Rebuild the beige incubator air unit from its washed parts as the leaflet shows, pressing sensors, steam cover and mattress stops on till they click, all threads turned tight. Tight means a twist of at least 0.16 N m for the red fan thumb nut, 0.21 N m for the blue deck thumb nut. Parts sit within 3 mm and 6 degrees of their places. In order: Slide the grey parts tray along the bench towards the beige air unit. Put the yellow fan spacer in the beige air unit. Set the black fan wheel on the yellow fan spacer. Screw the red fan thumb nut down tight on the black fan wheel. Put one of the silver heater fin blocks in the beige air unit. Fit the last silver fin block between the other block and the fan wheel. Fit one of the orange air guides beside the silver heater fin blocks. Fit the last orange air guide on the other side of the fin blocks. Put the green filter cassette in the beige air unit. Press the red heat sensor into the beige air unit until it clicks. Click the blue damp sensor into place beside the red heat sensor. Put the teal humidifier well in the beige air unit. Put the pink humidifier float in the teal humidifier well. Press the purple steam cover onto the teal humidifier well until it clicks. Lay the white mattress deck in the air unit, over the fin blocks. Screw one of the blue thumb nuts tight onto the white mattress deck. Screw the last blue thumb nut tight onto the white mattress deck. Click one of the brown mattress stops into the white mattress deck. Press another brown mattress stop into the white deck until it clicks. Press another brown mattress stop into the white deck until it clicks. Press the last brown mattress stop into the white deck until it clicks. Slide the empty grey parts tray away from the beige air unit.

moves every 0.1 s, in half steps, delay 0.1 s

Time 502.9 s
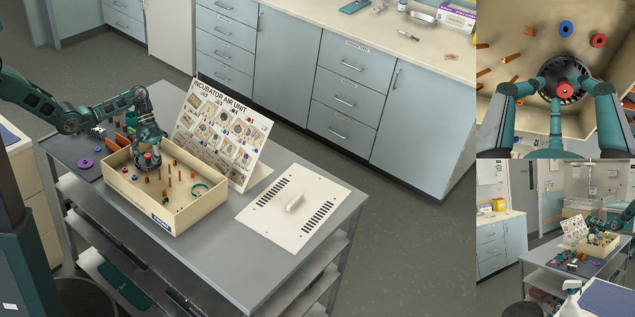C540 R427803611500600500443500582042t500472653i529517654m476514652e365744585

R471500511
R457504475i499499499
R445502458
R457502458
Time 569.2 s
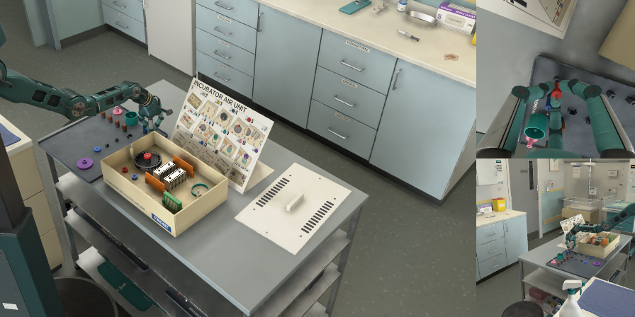C540 R420814667502600506421506439010t500489652i513507652m487507653e364743603

R498404496500502500500i489493494m514492493
R499394490500506500500t500512494i487493493m515491491
R499406470500518500500t500513493i485492491m517490490
R498430450498530502500t500514493i485491491m518490489
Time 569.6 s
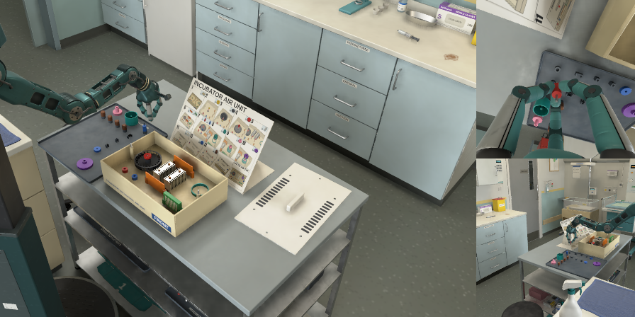C540 R420794666504600507419507441010t500489653i513507652m487507653e363746601

R497460436498538502500
R496482432500540500500
R496498430500540500500
R494498430498540500500
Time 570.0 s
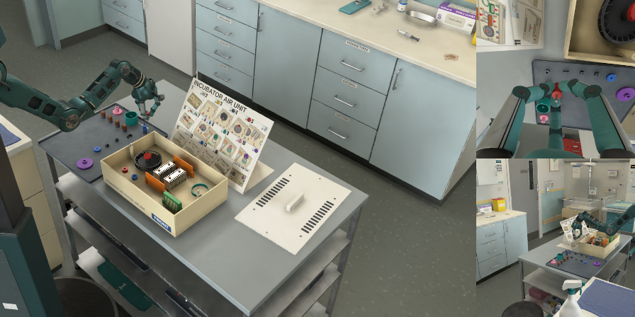C540 R419787651505600506406507467010t500490652i513507652m487507653e359752594

R492498432498542502500
R491498435498542502500
R489498435500540500500
R487498435498540500500
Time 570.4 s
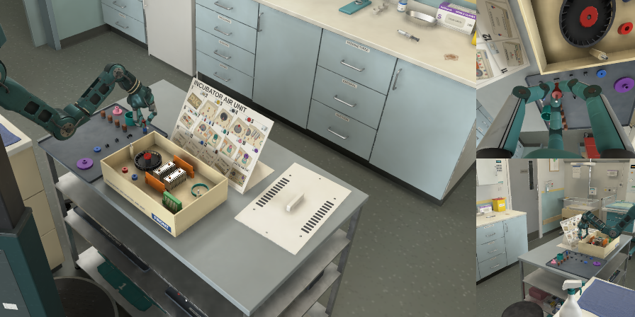C540 R418786639506600505400506492010t500490653i513507652m487507653e357755590

R485498435498540500500
R483498437498540500500
R481498438498540500500t500512494i486492493m516491491
R481498440498540500500t500513493i485492491m518490489
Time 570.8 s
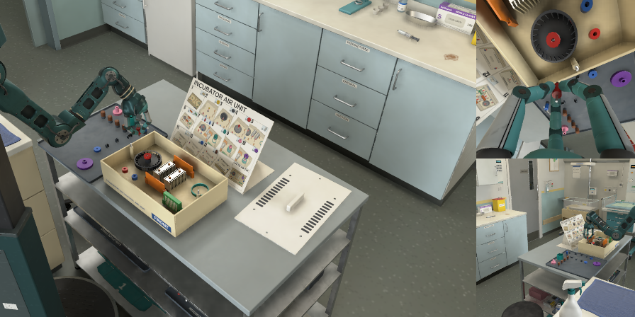C540 R414786626507600503402506521010t500490653i513507652m487507653e353759585

R479496442500540500500i485492491
R477498440500540502500i484492491
R475498442500540502500t500512494i486493492m516491491
R473500443498540502500t500513493i485492491m518490489
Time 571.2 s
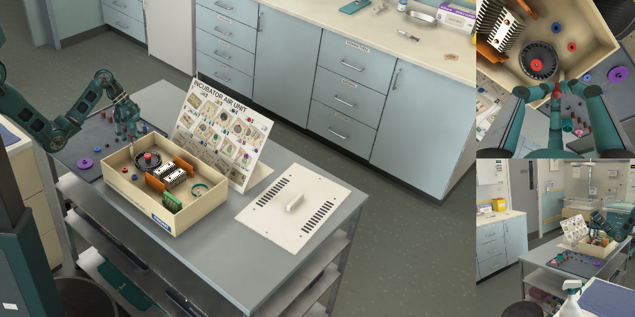C540 R409785612507600501414506551010t500490653i513507652m487507653e350762580

R474508445498540500500t500512494i486493492m516491490
R474522449498538500500t500513493i485492491m518490489
R479552458500532500500t500511494i487493493m515491491
R485576472500522500500t500509495i489495494m513492493
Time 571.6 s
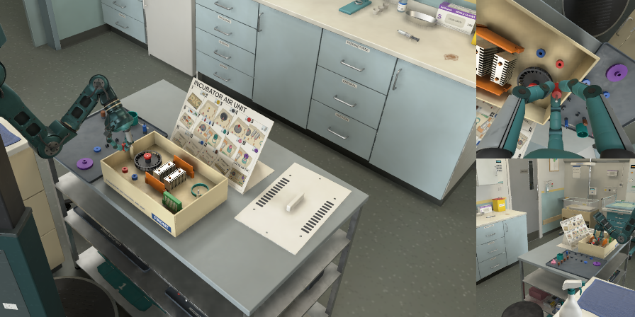C540 R405788602507600499429506570010t500490653i513507652m487507653e347764576

R490576485498510502500i489495494
R498556496t500510495i488494494m514492492
R500530500500500500500t500512494i487493492m515491491
Rt500510496i489495495m513492493
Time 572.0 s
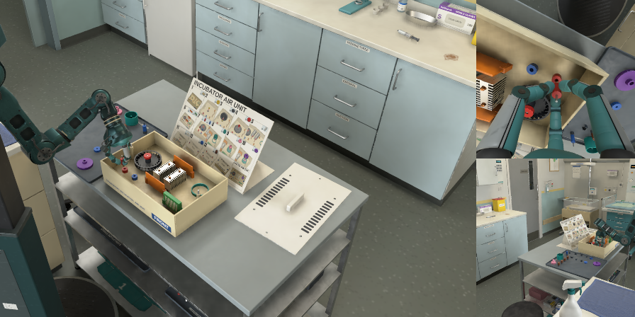C540 R403802600506600498434506575010t500489652i513507652m487507653e342766571

hold
hold
Ri489494494
hold
hold
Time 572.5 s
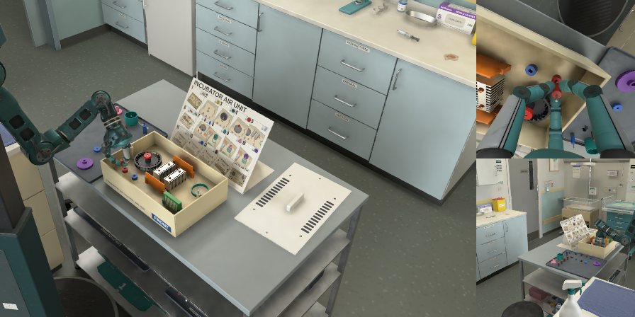C540 R403802599507600498434506575010t500489653i513508652m487507653e342766571

R504500502502500502500
R506502499504500504500
R506508499504500504500
R502516500
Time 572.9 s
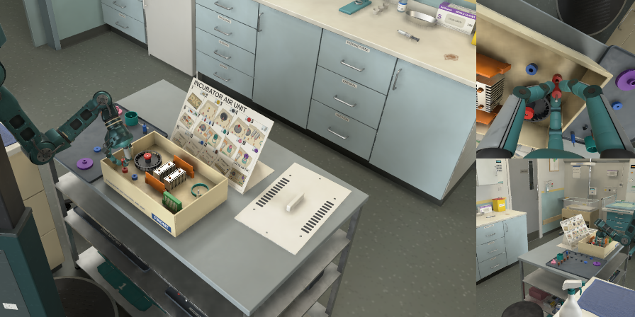C540 R404802600505600500434503575010t500489653i513508652m487507653e343766571

R500520500
R498520500
hold
R500504500
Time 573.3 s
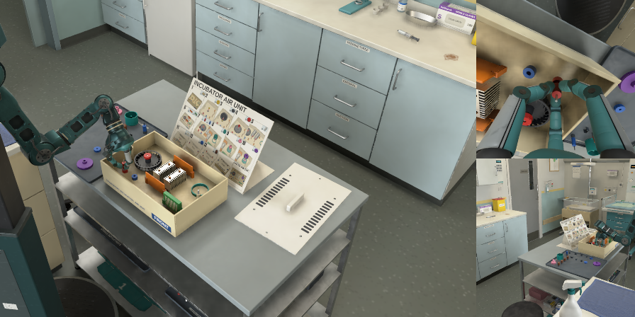C540 R404806600505600500434503575010t500489653i513507652m487507653e342766570

hold
R500500500
Rt500513493i485492491m517490490
R500502500t500523486i473486481m528483479
R500504500t500532476i463480467m538478464
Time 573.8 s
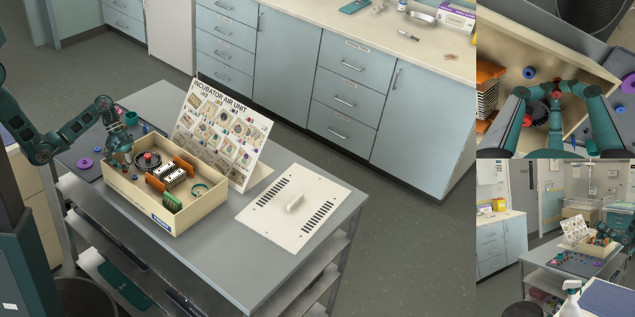C540 R404806600505600501434503575010t500489653i513507652m487507653e342766570

R500510500i463480467m539478464
R500518500i464480467
R500526502t500533474i461478462m542476458
R498532502t500536470i458477455m545474450
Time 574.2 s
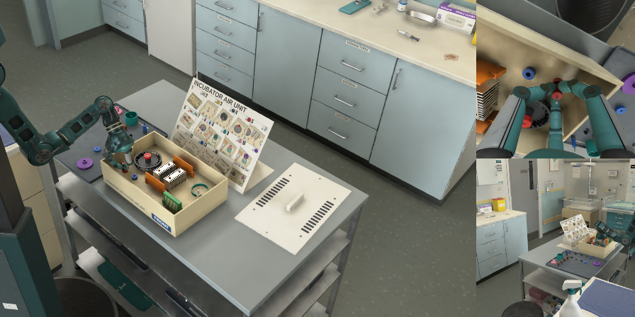C540 R404807599505600501434503575008t500491651i512507651m488507652e342766570

R498530502t500539464i456475449m547473444
Rt500539465i456475450
hold
hold
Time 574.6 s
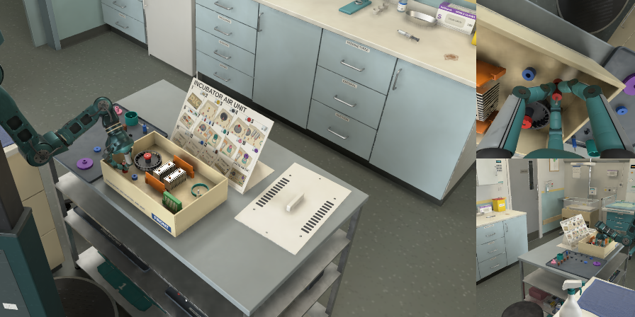C540 R404808599506600501434503575007t500492651i511507650m488507652e342766570

R498520502
R498510502
R498502504
R498494502
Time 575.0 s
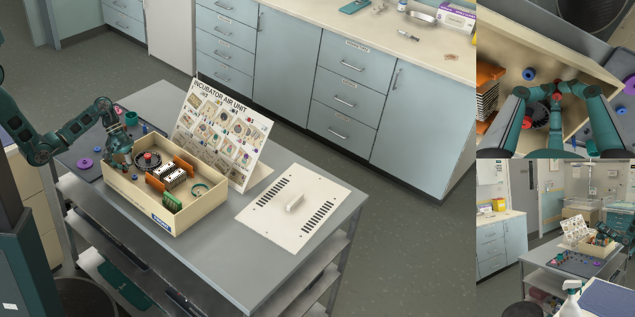C540 R404807599506600501433503575007t500492651i511507650m488507652e342766570

R498494502
hold
R498494502
hold
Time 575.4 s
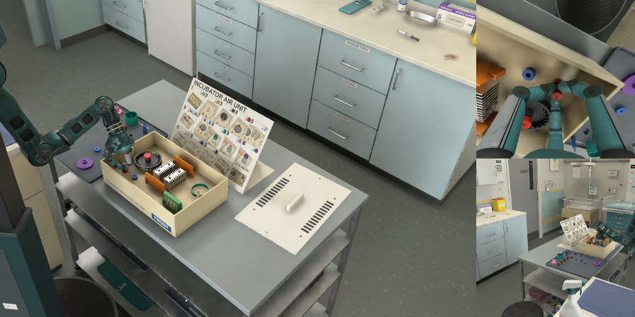C540 R404807599505600501434503575007t500492651i511507650m488507652e342767570

Rt500532476i463479465m540477462
Rt500512493i485491491m516490490
R498492502t500499500i499500500m500500501
Rt500499500i501500500m499500500
Rt500499499i501500499m499501499
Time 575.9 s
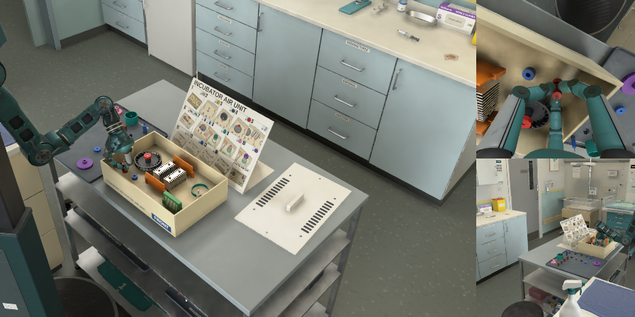C540 R404807599505600501434503575010t500490652i513507651m487508653e342766570

Rt500499499i501500499m499501499
R500496502t500494499i504502499m496502499
R500484500t500487500i510506500m492504500
R500468500t500487500i510506501m494504500
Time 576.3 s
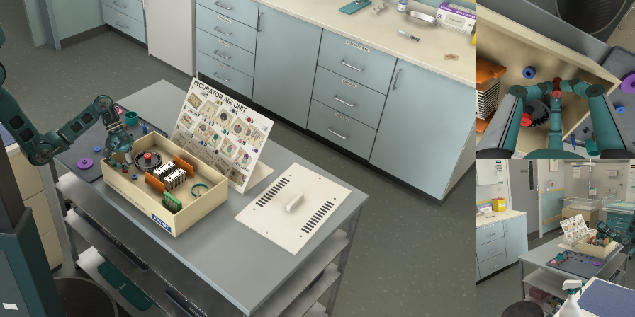C540 R404806600505600501433503575016t500486651i515509651m485509652e342766570

R500458500t500493501i506503502
R500452500i500500501
R500440502502498496500
R503434508503494494500
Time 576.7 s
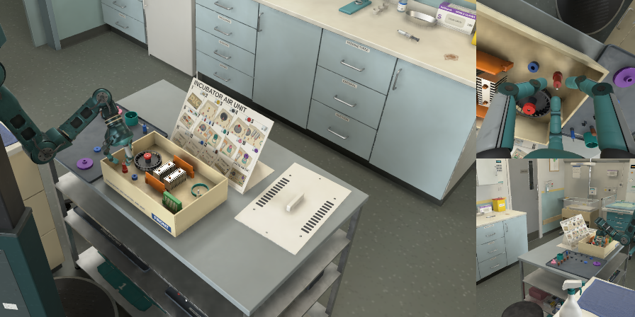C540 R404797600505600501433503575034t500475652i523513652m479512652e344765572

R509450527503482492500
R515476545503470494500
R518494556501462494500
R521500558502462496500
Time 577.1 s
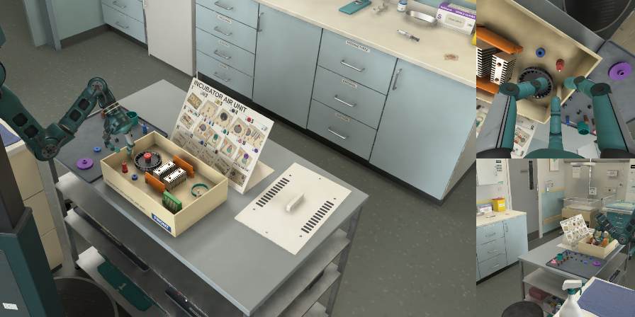C540 R406788605510599504425505566033t500475652i522513652m479512652e346764575

R519500558500462496500
R517500559500462496500
R515500561500460496500
R515500561500460498500
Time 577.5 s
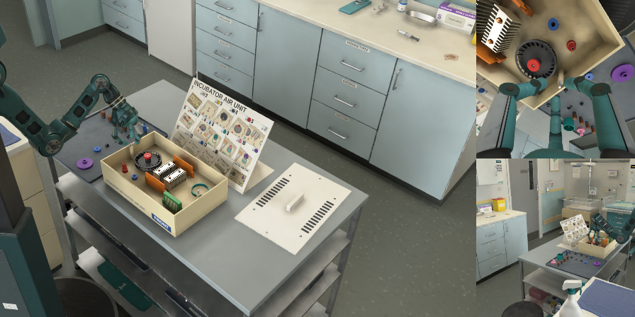C540 R410788617511599506410507544033t500475652i522513652m479512652e347763579

R513498563498460498500
R511500563498462498500
R509500563498462498500
R505500564498462498500
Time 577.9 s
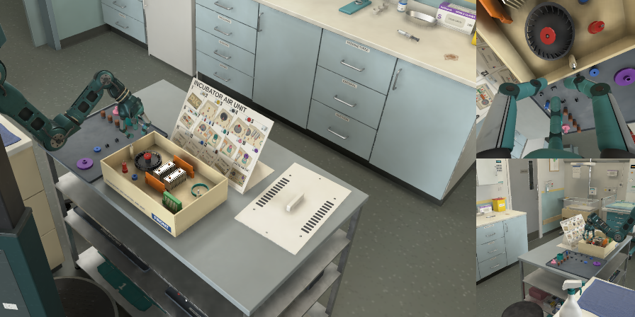C540 R413788629510599507402509517033t500475652i522513652m479512652e350761583

R503498566500460498500
R503500566500460498500
R501500566498462498500
R499498566498462498500
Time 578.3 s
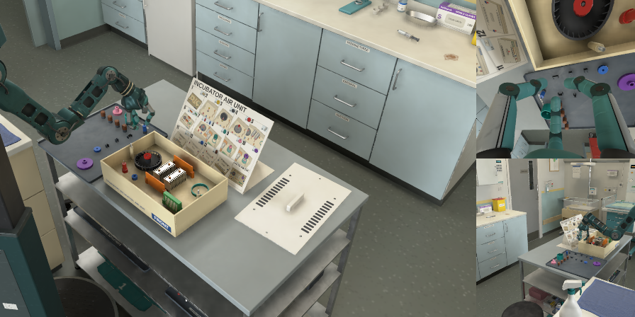C540 R414788643509599508401510489033t500475652i522513652m479512652e353758589

R497498567496462500500
R496500569496462500500
R494500569496462502500
R492502569496462502500
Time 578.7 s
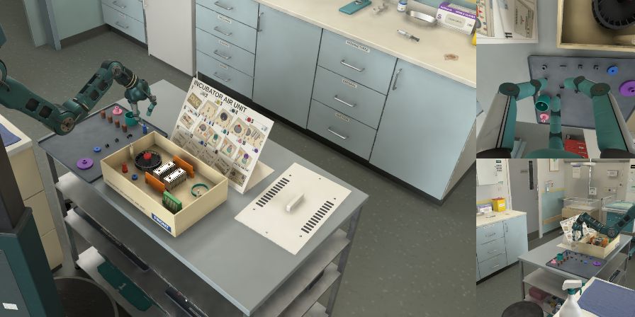C540 R413788657507600507408509463033t500475652i522513652m479512652e356753596

R492510569494462503500
R489528566492464503500
R492556551492472505500
R496576533494482505500
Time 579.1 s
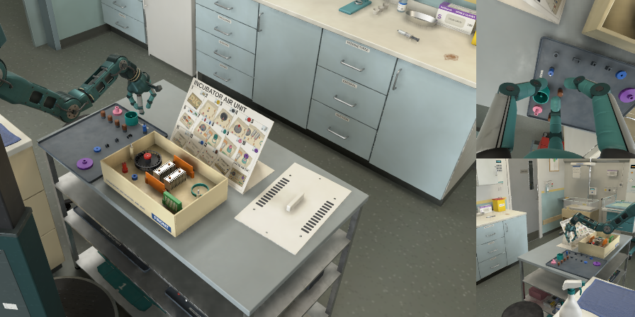C540 R411791671503600503421504439033t500475652i522513652m479512652e359745604

R498572514496492504500
R498552504
R500528500500500500500
hold
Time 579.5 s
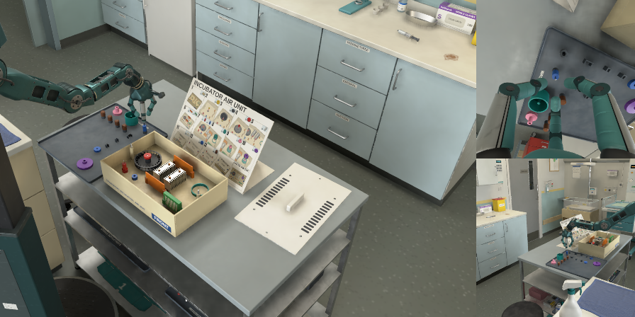C540 R411804675499600500426500433033t500475652i522513652m479512652e361740609

hold
hold
R500504500
R500516500e500516498
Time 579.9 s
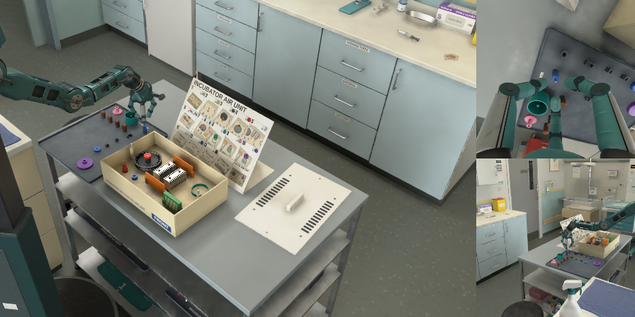C540 R411805675500600500426500433033t500475652i522513652m479512652e361740609

R500528500e500530498
R500532498e500536498
R500520500e500522500
hold
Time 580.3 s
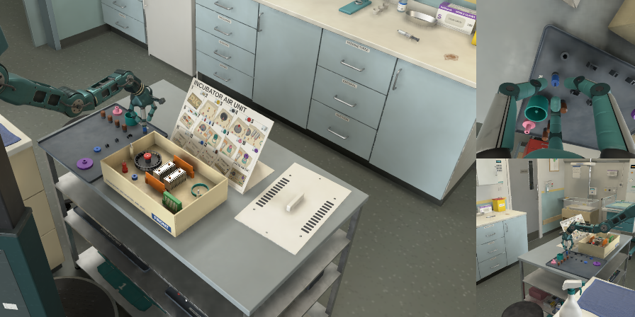C540 R411811675500600500426500433033t500475652i522513652m479512652e361744609

hold
hold
R500524500t500505500i496498500m504498500
R502546502
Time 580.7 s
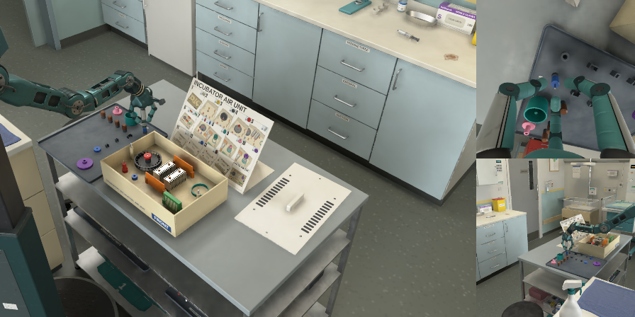C540 R411811675500600500426500433033t500475652i522512652m479512652e361745609

R502544500
R502524502t500505500i496498500m504498500
R500510500i496498500m504498500
Rt500505500i496498500m504498500
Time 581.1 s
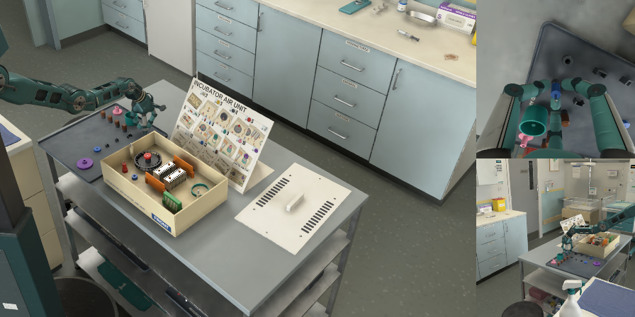C540 R411819675500600500426500433022t500482652i517510652m483510652e363743611

Rt500505500i496498500m504498500
Rt500505500i496498500m504498500
Rt500505500i496498500m504498500
Rt500501499i499499499m502499499
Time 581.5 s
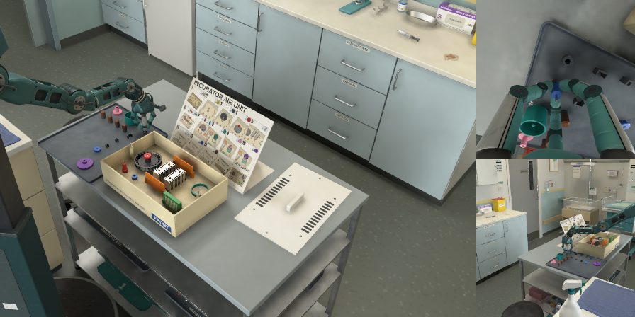C540 R411819675500600500426500433013t500487653i514508653m486508653e363743611

Rt500505497i493496496m507496496
R498500500t500510494i487492492m513492492
R500484500t500513493i484491490m516491490
R500464500i485491491
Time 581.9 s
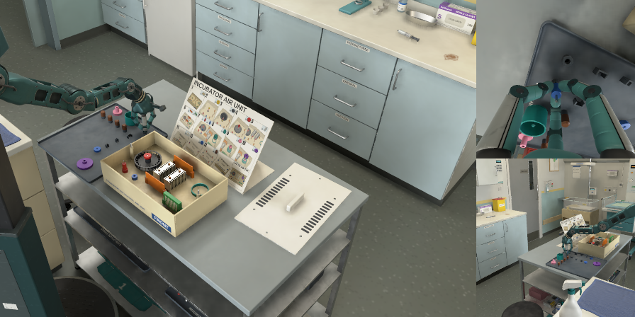C540 R411819675500600500426500433011t500488652i512507652m488507652e363743611

R500442500
R500426498
R500408498
R503398490500502500500
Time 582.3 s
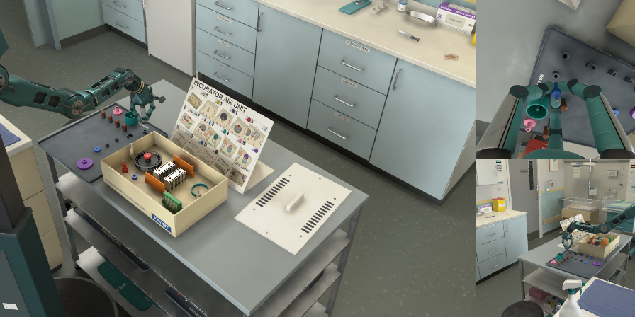C540 R411806675500600500426500433010t500488652i512507652m488507652e361746609

R512408464500508500500
R523430433500514500500
R530462406498520500500
R532486394498522502500
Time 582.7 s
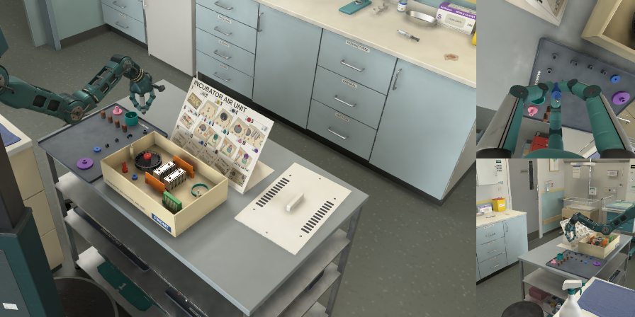C540 R414789666501600501422501438010t500488652i512507652m488507652e361749605

R528504388498524502500
R524506387500524500500
R518506387498524500500
R513504386498526500500
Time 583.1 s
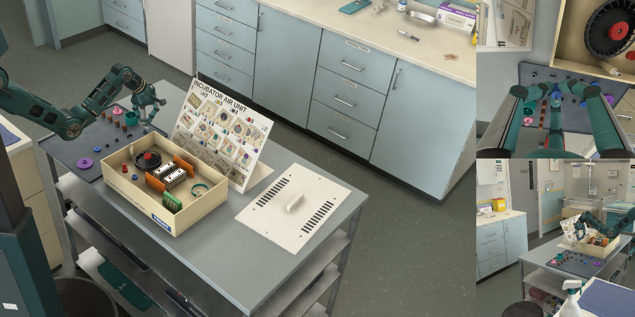C540 R419789643500600501413501452010t500488652i512507652m488507652e361757593

R507504386498526500500
R501504385500526500500
R493504386498526500500
R487504387498526500500
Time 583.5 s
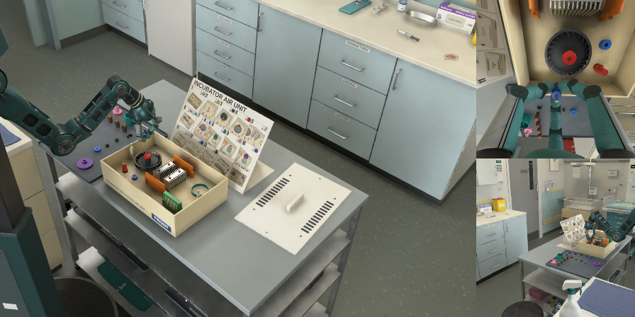C540 R420790620500600501405501468010t500488652i512507652m488507652e358764581

R482506389498528500500
R476510394498528502500
R476530410498524502500
R482550430500518500500
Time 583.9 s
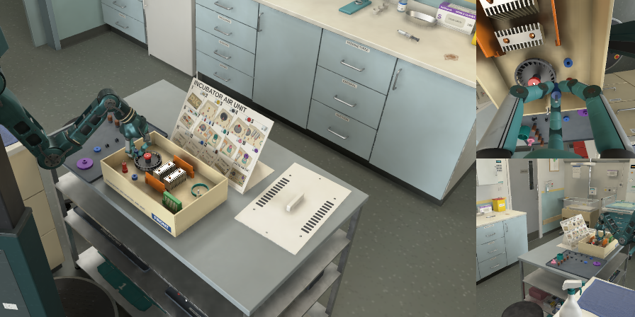C540 R416791597500600501401500487010t500488652i512507652m488507652e351769570

R489558459498510500500
R496548484
R500528498
hold
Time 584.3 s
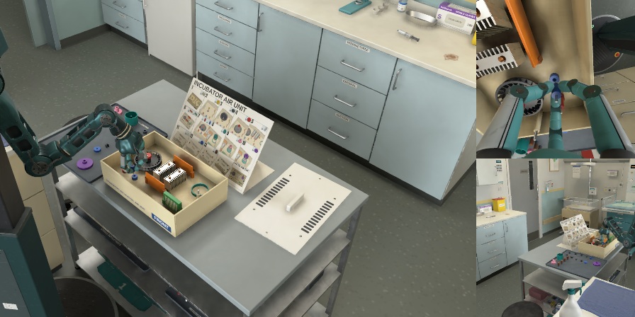C540 R414802590500600500400500494010t500488652i512507652m488507652e343772564

hold
hold
R498500500
hold
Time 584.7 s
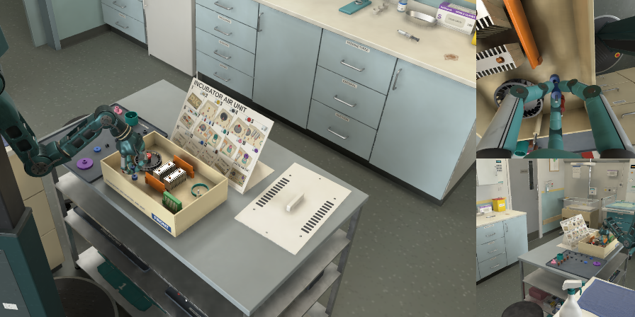C540 R414802590500600500400500494010t500488652i512507652m488507652e343773563

hold
hold
R504502502502500502500
R506504503504500504500
R504510504
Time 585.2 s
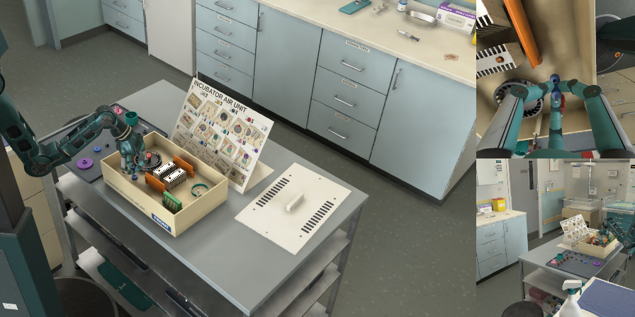C540 R414803590499600501400499493010t500488652i512507652m488507652e343773563

R502516502
R500520500
R498518498
R498512500
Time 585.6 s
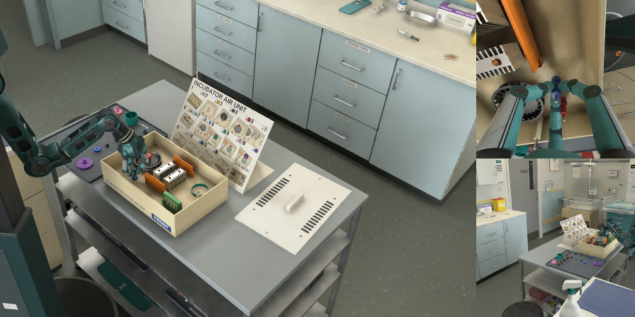C540 R415806591498600502400498493010t500488652i512507652m488507652e343773563

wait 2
R500500500
Rt500516491i481488487m520488486
Rt500528480i466480470m534480469
R500504500t500539467i456474449m544474448
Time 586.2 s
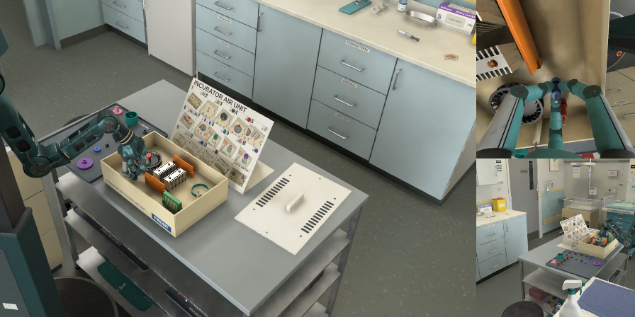C540 R414807591498600502400498493010t500488651i512507651m488507651e342773563

R500510500t500539466i456474448m544474447
R500518500m544474448
R500524500t500538467
R498530500t500538468i456474450m544474449
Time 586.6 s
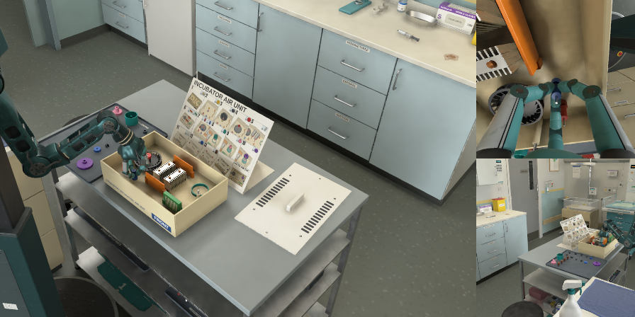C540 R415808591499600502400499493008t500490650i511507650m489507650e342773563

R498532500
hold
hold
R498520500
R498510500
